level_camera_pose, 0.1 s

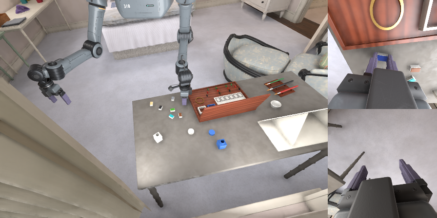R -682 622 649, 0 100 0, -97 0 23, 94. L 72 769 722, 0 100 0, -11 0 -99, 29. Base. Camera 789, -7 75 65, 100 9 0
R330655412500600500403500523094 L518692430500600500489500401029 B500500500

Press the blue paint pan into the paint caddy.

L519688430500600500489500401019
